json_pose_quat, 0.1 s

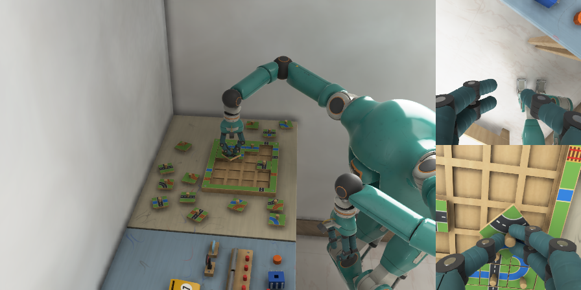R 455 -430 80, 0 0 -100, 94 -34 0, 3, tips 0 -12 146, 12 9 147, -12 7 147. L 403 242 140, 0 1 -100, 0 -100 -1, 27, tips 0 23 145, 12 -21 146, -12 -21 146. Base. Camera 1078 1054 1199, -29 -77 -56, -93 37 -2
{"right": {"position": [0.455, -0.430, 0.080], "rotation": [0.002, 0.820, 0.572, 0.001], "gripper": 0.003, "thumb": [0.000, -0.012, 0.146], "index": [0.012, 0.009, 0.147], "middle": [-0.012, 0.007, 0.147]}, "left": {"position": [0.403, 0.242, 0.140], "rotation": [0.006, -1.000, -0.001, -0.002], "gripper": 0.027, "thumb": [0.000, 0.023, 0.145], "index": [0.012, -0.021, 0.146], "middle": [-0.012, -0.021, 0.146]}, "base": [0.000, 0.000, 0.000]}

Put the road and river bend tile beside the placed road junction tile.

{"right": {"position": [0.417, -0.412, 0.080], "rotation": [-0.003, 0.679, 0.734, 0.000], "gripper": 0.000, "thumb": [0.000, -0.010, 0.145], "index": [0.012, 0.007, 0.146], "middle": [-0.012, 0.005, 0.146]}, "left": {"index": [0.012, -0.022, 0.146], "middle": [-0.012, -0.022, 0.146]}}
